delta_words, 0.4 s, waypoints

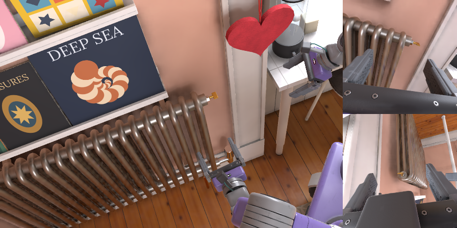R 187 1056 697, -68 73 5, 4 11 -99, 94. L -67 1101 497, -33 8 94, 94 -10 34, 94. Camera 1972, -16 85 50, 98 18 0

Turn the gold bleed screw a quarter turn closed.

R left 38 down 25 away 7 tipaway 11 ccw 9 tipright 6 close 16 L down 1
